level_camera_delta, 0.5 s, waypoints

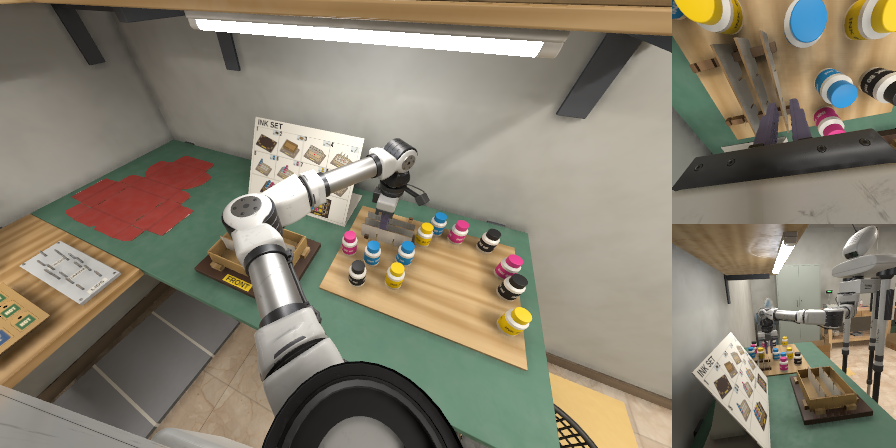R 147 518 508, -1 100 -1, -39 -1 -92, 17. Base. Head 14 46. Camera 621, 0 72 70, 100 0 0

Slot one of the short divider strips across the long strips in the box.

R512507503501500499500 B500500500
